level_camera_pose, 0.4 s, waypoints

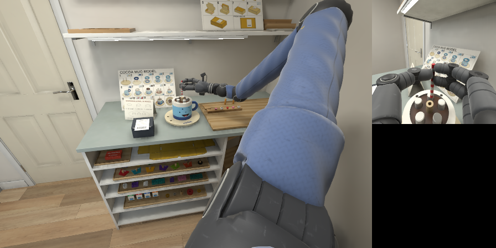R -25 317 981, -88 1 47, 47 2 88, 1, tips 0 -14 158, 15 9 160, -15 9 160. Base. Head -60 32. Camera 559, 0 53 85, 100 0 0
R494579495412501547547502588001t500500500i500500500m500500500 B500500500 E500500

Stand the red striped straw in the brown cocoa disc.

R494582494411501546546501589000t500504498i500498498m500497498
